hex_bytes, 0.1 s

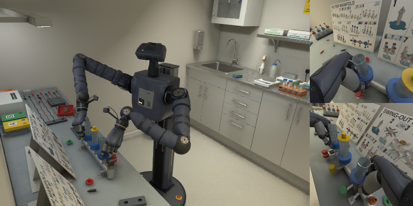R -349 687 1192, 38 91 -14, -36 0 -93, 33, tips 15 15 124, 15 81 125, 7 44 73, -10 41 64, -21 39 58. L -222 687 1023, -40 92 5, 12 0 99, 32, tips 15 -14 124, 15 -80 126, 6 -43 71, -10 -40 63, -21 -39 56. Base. Camera 793, 1 38 93, 100 -4 0

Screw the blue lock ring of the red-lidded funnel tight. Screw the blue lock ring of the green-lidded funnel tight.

8017F98067858098F4D2A8008008008008008008008017EF8008007F08078007F08007F48007858118F0D0E8008008008008008008008008008008008007FA8097F4800800800
